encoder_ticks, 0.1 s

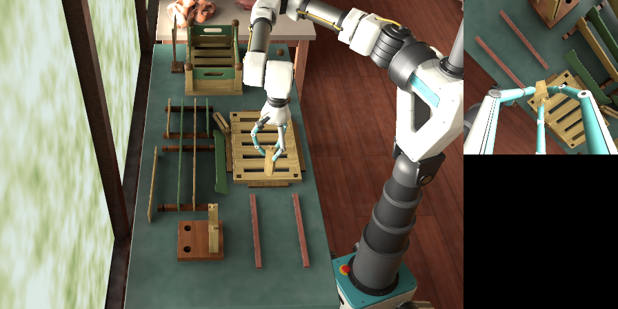R joints 105 58 -107 121 -87 82 -29, 391 -192 185, 0 0 -100, 1 -100 0, 28, tips 0 -20 199, 18 11 199, -18 10 199. Torso joints 412. Base. Camera 949 829 1328, -27 -65 -71, -93 36 2
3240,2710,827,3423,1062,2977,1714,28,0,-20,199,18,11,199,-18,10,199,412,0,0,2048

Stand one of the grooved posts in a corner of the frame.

3234,2783,790,3556,1012,2960,1601,13,0,-9,196,6,2,194,-6,2,195,410,0,0,2048
